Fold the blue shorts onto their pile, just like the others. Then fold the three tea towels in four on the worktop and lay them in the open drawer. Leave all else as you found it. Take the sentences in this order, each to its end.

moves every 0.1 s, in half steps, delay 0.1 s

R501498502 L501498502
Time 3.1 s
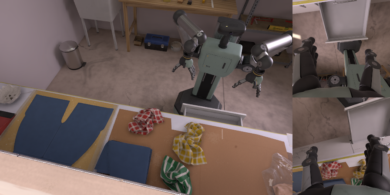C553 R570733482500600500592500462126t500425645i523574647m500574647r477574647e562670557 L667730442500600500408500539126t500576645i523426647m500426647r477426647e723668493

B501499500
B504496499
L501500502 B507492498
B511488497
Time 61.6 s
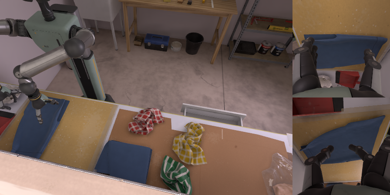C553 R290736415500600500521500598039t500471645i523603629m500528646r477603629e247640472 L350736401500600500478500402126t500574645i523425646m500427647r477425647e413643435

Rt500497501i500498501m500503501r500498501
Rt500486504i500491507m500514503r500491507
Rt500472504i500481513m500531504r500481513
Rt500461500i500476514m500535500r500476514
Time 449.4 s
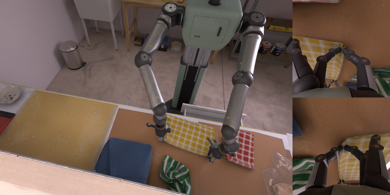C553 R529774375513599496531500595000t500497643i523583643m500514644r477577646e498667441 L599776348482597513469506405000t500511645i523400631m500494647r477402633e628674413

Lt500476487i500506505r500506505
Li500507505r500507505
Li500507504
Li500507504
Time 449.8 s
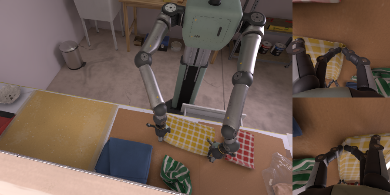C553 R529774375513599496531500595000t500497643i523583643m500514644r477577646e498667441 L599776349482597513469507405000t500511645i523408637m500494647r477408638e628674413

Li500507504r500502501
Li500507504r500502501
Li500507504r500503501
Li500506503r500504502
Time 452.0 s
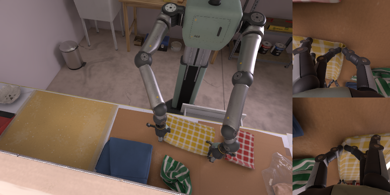C553 R529774375513599496531500595000t500497643i523583643m500514644r477577646e498667441 L599776349482597513469507405000t500511645i523422645m500494647r477420645e628674413

hold
hold
hold
hold
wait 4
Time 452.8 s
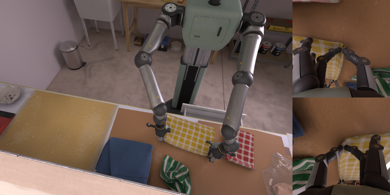C553 R529774375513599496531500595000t500497643i523583643m500514644r477577646e498667441 L599776349482597513469507405000t500511645i523422645m500494647r477420645e628674413

hold
hold
hold
hold
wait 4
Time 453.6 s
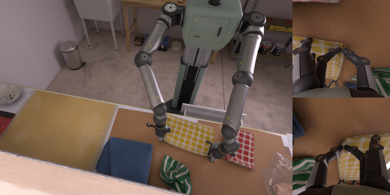C553 R529774375513599496531500595000t500497643i523583643m500514644r477577646e498667441 L599776349482597513469507405000t500511645i523422645m500494647r477420645e628674413

hold
hold
hold
hold
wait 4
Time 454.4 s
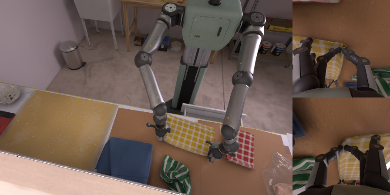C553 R529774375513599496531500595000t500497643i523583643m500514644r477577646e498667441 L599776349482597513469507405000t500511645i523422645m500494647r477420645e628674413

hold
hold
hold
hold
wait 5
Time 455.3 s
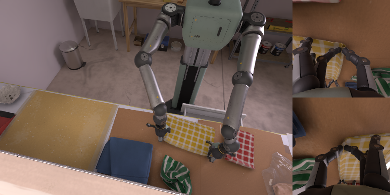C553 R529774375513599496531500595000t500497643i523583643m500514644r477577646e498667441 L599776349482597513469507405000t500511645i523422645m500494647r477420645e628674413

hold
hold
hold
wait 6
R501490502 L507496510e511494495
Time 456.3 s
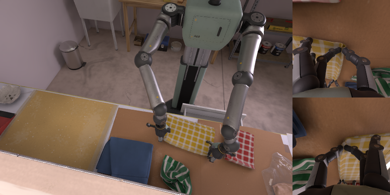C553 R529774375513599496531500595000t500497643i523583643m500514644r477577646e498667441 L599776349482597513469507405000t500511645i523422645m500494647r477420645e628674413

R501484504498500501500 L507488510498498501500e521480486
R501476504 L505478511496498501500e534468480
R502470506498498501500 L504466513496498501500t500481491i500502501m500529483e547462476
R504462505498498499500 L505458517495498504500t500487495i500503501m500520490r500501500e572462475
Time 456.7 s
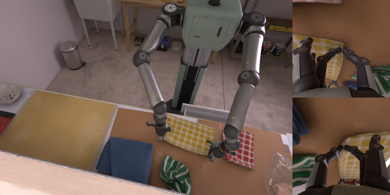C553 R529771375513599495531501595000t500497643i523583643m500514644r477577646e496666442 L599774349481598511470505405000t500511645i523422645m500494647r477420645e633670409

R502456508498498499500 L506452519493498504500t500488495i500502501m500518491e585466477
R504450507496498499500 L506444519492498502500
R503448510 L505444524492498502500i500499499r500502500
R502446514496498499500 L503440524491498505500
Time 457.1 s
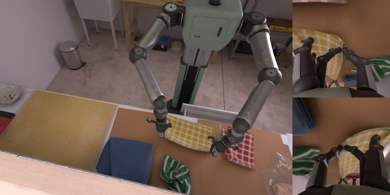C553 R530761377514599492529503596000t500497643i523583643m500514644r477577646e491661444 L600763352479598505472499404000t500511645i523424646m500494647r477421645e653661405

R502446514494498500500 L504444528493498504500
R504448520496498499500 L505444530495496504500
R504448522496498499500 L505446532497496503500
R506448527493500498500 L508446535497496503500
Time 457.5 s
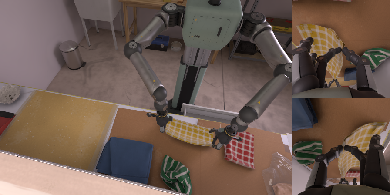C553 R530750380514598489528507596000t500497643i523583643m500514644r477577646e484655447 L601751357476597499474493404000t500511645i523423645m500494647r477423645e669654405

R507448531493500498500e471472521 L509448537495496504500
R506448536496498499500e475472520 L508448541495498504500
R509450537496498499500 L509450545497498503500
R507454540496498499500 L511452545497496503500
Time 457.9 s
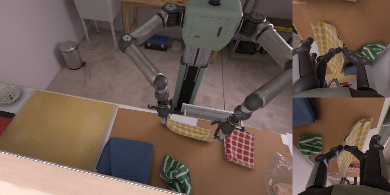C553 R531739386515598484528511595000t500497643i523583643m500514644r477577646e477649453 L603739365474596494477488403000t500511645i523423645m500494647r477423645e681649407

R507454540494498500500 L512454547495496504500
R508458541494498500500 L510456549495496504500
R510460541495500497500 L510458547497496503500
R510462541495500497500 L512462547497496503500
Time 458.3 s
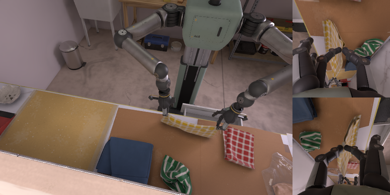C553 R533729395516597480526516595000t500497643i523583643m500514644r477577646e471646459 L605730375472595490481484403000t500511645i523423645m500494647r477423645e691646411

R508464541494500500500 L512464549495498504500
R510466543494500500500 L511466551494498502500e527484515
R511468545494500500500e492492509 L511466553494498502500e523474514
R510470547494500500500e488488522 L511470553496498501500e525476515
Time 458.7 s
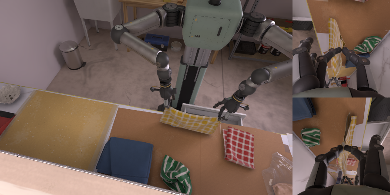C553 R536721405516595474527521594000t500497643i523583643m500514644r477577646e466643466 L608721387470594484483479404000t500511645i523423645m500494647r477423645e700641416

R511472551494500500500e484488523 L512472555497498503500e526484517
R511472551494500500500e489488520 L512472555495498504500
R513474550496500499500 L514474554494498502500
R512478549496500499500 L513478552496498501500
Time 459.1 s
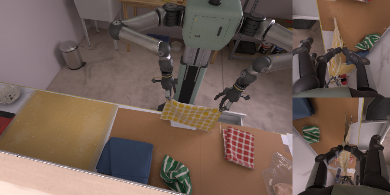C553 R538715415516594470527525593000t500497643i523583643m500514644r477577646e462640471 L611715398469593480486475404000t500511645i523423645m500494647r477423645e706638420

R510482543496500499500 L510482547496498501500
R508486535496500499500 L507486540
R507488529e498484507 L508488533498498501500
R505490524498500501500e499478504 L506492527
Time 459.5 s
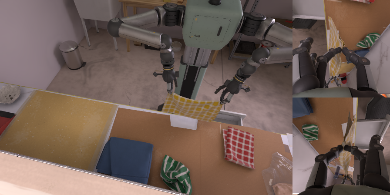C553 R540712423516593467527528592000t500497643i523583643m500514644r477577646e461638474 L613712407468592477487472405000t500511645i523423645m500494647r477423645e708637422

R506494519e499484502 L504494522
R503498512e502490499 L503496512
hold
R501498502
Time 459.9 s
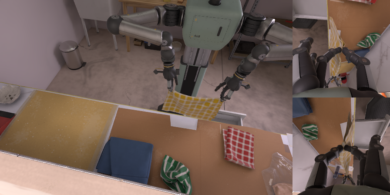C553 R540711425516593466527529592000t500497643i523583643m500514644r477577646e461635474 L614711410468592477487472405000t500511645i523423645m500494647r477423645e709636423

L501498502498500501500
hold
hold
hold
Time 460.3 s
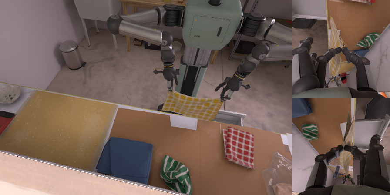C553 R540711425516593467527528592000t500497643i523583643m500514644r477577646e461635474 L614711409468592477487472405000t500511645i523423645m500494647r477423645e709637423

hold
hold
hold
hold
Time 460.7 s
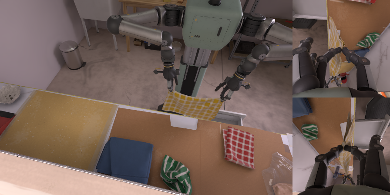C553 R540711425516593467527528592000t500497643i523583643m500514644r477577646e461635474 L614711409468592477487472405000t500511645i523423645m500494647r477423645e709637423

hold
hold
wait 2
R500500508502500499500 L500500508502500499500
R503502516504500499500 L502502514504502499500
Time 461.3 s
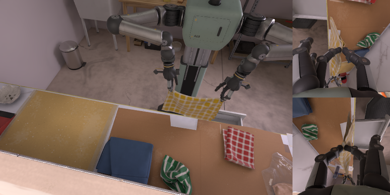C553 R540711426516593467527528592000t500497643i523583643m500514644r477577646e461635475 L614712410468592477487472405000t500511645i523423645m500494647r477423645e709637423

R504506522506498498500 L504506520508502498500
R505510524510498497500 L505510524510502499500
R505518526513496496500 L505518526512504499500
R507524525514496498500 L508524527514506498500
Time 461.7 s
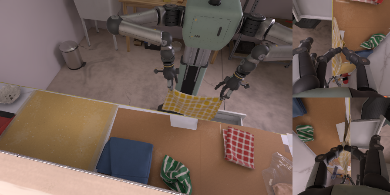C553 R541713430518594473527522594000t500497643i523583643m500514644r477577646e461636475 L614714414469594483485478404000t500511645i523423645m500494647r477423645e709637423

R506530521512498499500 L506530521513504496500
R504536513508498498500 L503536512510502497500
R500546508506498498500 L500546508
R500552508 L500552508
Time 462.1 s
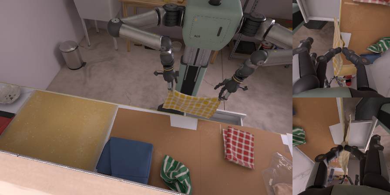C553 R542721433520596481525514596000t500497643i523583643m500514644r477577646e461640474 L615721417470595492483487402000t500511645i523423645m500494647r477423645e709641423

R502548506 L502548506e498520499
R501540502 L501540502
R497528490 L499530490
R493520475 L495520476
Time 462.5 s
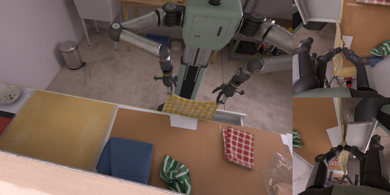C553 R542731434520596482524513596000t500497643i523583643m500514644r477577646e461646474 L615731418470595492482487402000t500511645i523423645m500494647r477423645e708646422

R490514459 L490512457
R489510447e509498483 L489510447
R488506445498500501500 L489508447498500501500
R490504451 L490504451
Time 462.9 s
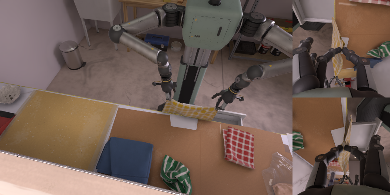C553 R540734423520596482524513596000t500497643i523583643m500514644r477577646e462647472 L613735408470595492482487402000t500511645i523423645m500494647r477423645e706648421

R491504455496502501500 L491502455496500501500
R490502459 L491502457496498501500
R492502465496500501500 L491502463496498501500
R493500469496500499500 L491500469
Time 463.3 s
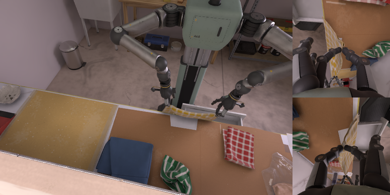C553 R537736412520596479525515596000t500497643i523583643m500514644r477577646e465648468 L611736396470595490483484403000t500511645i523423645m500494647r477423645e703649418

R495500476 L496498478
R496498487498502501500 L498498486498500501500
R498498494 L498498494
R500498500498500501500
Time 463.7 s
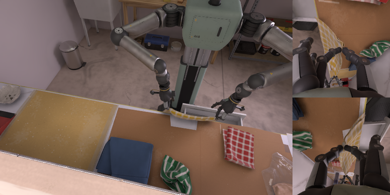C553 R536736408519596478526517595000t500497643i523583643m500514644r477577646e465648467 L610736392469595489483483403000t500511645i523423645m500494647r477423645e702649417

hold
hold
hold
R501498502
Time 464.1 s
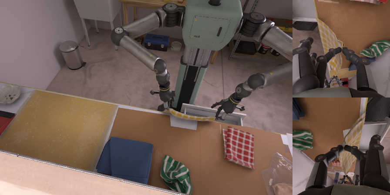C553 R536736408520595478525517595000t500497643i523583643m500514644r477577646e465648467 L610736392469595489483483403000t500511645i523423645m500494647r477423645e701649417

hold
L500498500
hold
hold
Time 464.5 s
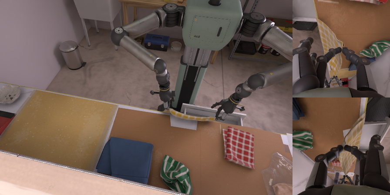C553 R536736408520595478525517595000t500497643i523583643m500514644r477577646e465648467 L610736392469595489483483403000t500511645i523423645m500494647r477423645e701649417

R500498500
hold
R501498502
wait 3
R501498502
Re501502496 Le498500499
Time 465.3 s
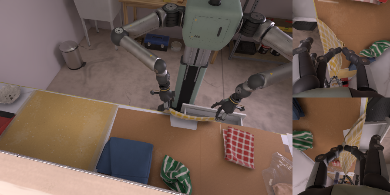C553 R536736408520595478525517595000t500497643i523583643m500514644r477577646e465648467 L610736392469595489483483403000t500511645i523423645m500494647r477423645e701649417

Re501506498 Le497506497
R501496502e499512498 L501496502e498512499
Re500516500 Le498516499
Re500516500 Le499516498
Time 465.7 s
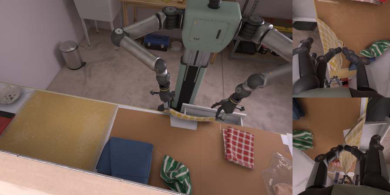C553 R536735408520595478525517595000t500497643i523583643m500514644r477577646e465650467 L610736392469595489483483403000t500511645i523423645m500494647r477423645e702651417

Re501518498 Le499518498
Re502518499 Le499520498
Re502518499 Le498516501
Re502520499 Le498520501
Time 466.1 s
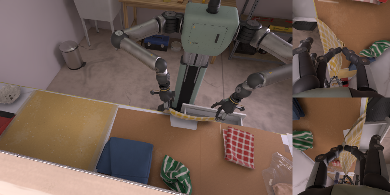C553 R537735408520595478525517595000t500497643i523583643m500514644r477577646e465654468 L610736392469595489483483403000t500511645i523423645m500494647r477423645e702655418

Re502522499 Le498524501
R501498502e502524499 Le498524501
Re502520499 Le496522499
R501500502e502516499 Le496518499
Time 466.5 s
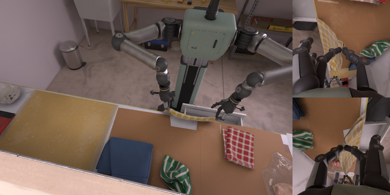C553 R537735408520595478525517595000t500497643i523583643m500514644r477577646e465658468 L610736392469595489483483403000t500511645i523423645m500494647r477423645e703659418

Re503512497 L501500502e496512499
Re503512497 Le498508499
hold
hold
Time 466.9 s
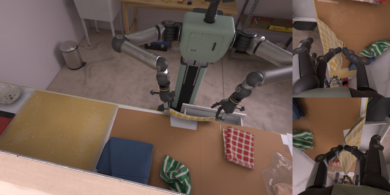C553 R536736408519595478525517595000t500497643i523583643m500514644r477577646e465660468 L610736392469595489483483403000t500511645i523423645m500494647r477423645e703661418

hold
hold
hold
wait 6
R498502494502500499500 L498502494
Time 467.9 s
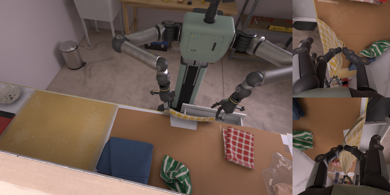C553 R537736408519596478525517595000t500497643i523583643m500514644r477577646e465661468 L610736392469595489483483403000t500511645i523423645m500494647r477423645e703661418

R497504484 L495504485502500499500
R494510473504498499500 L494508473504500499500
R491514463506498498500 L491512463506502498500
R489518455506498498500 L489518455506502498500
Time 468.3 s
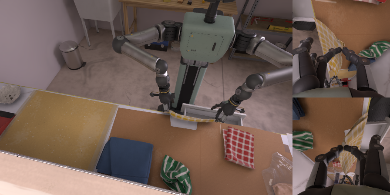C553 R535737403520596480525514596000t500497643i523583643m500514644r477577646e467662465 L609737387470595491483486403000t500511645i523423645m500494647r477423645e699662416

R488522451508498498500 L489522449508502498500
R487526450508498500500 L489526449508502498500
R488528451508498500500 L490528451508502498500
R490530453508498500500 L490530453505502496500
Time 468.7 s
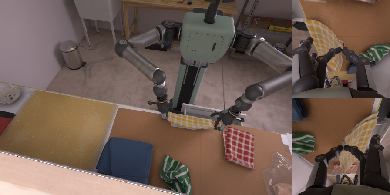C553 R533742393522597486523509597000t500497643i523583643m500514644r477577646e471663460 L606742377471596497481491402000t500511645i523423645m500494647r477423645e693664412

R490532453507498502500 L488532453505502496500
R489538455507498502500 L489536455505502494500
R490540457507500502500 L491540457507502494500
R490540459507500502500 L491540461505500494500
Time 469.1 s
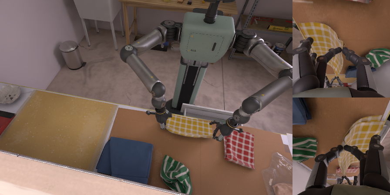C553 R531750383521597493522502598000t500497643i523583643m500514644r477577646e479666451 L604750367474597503479497402000t500511645i523423645m500494647r477423645e682666407

R493544462507498504500 L491542463505500494500
R494546464507498504500 L491544463505502494500
R492544465507498502500 L494546464505502494500
R492544465507500502500 L492548467505502494500
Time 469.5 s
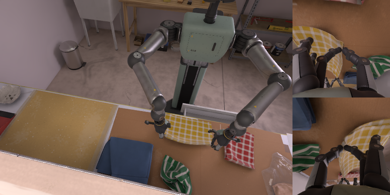C553 R529761373520598500521496598000t500497643i523583643m500514644r477577646e494671440 L602761357479597508478504403000t500511645i523423645m500494647r477423645e664671403

R493548469505500503500 L493546469505502494500
R495542474505498503500 L495540474505500494500
R494536481505498503500 L496536480503500497500
R496524487502500501500e577528477 L498526486501500498500e421528509
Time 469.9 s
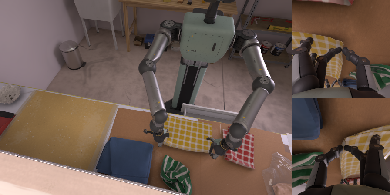C553 R527770366519598505520491598000t500497643i523583643m500514644r477577646e507676434 L600770350483598513477509403000t500511645i523423645m500494647r477423645e649675403

R498516494 L500516494501500498500
R500506500501500502500 L499504498
L499498504
hold
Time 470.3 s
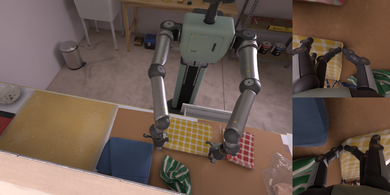C553 R527775363518598507519489598000t500497643i523583643m500514644r477577646e519680430 L599775347484598514477510403000t500511645i523423645m500494647r477423645e637680405

hold
hold
hold
R501498510 L503498510
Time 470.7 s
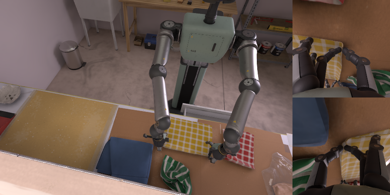C553 R527775363518598507519489597000t500497643i523583643m500514644r477577646e519680430 L599775347484598514477510403000t500511645i523423645m500494647r477423645e637680405

R501498512 L503498512
L503498512
hold
R500498508
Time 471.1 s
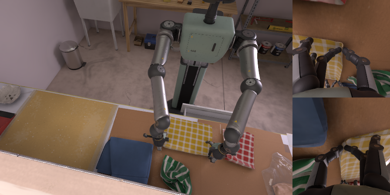C553 R527775364517598507519489597000t500497643i523583643m500514644r477577646e517680431 L600775348484598514477510403000t500511645i523423645m500494647r477423645e639679404

hold
Ri500507495r500501499 Li500499500r500499500
Rt500502499m500493498r500507496 L502496506t500494497i500493497m500511494r500493497
R502496508t500490501i500514490m500501501r500516491 L502494506t500504499i500484491m500496498r500484491
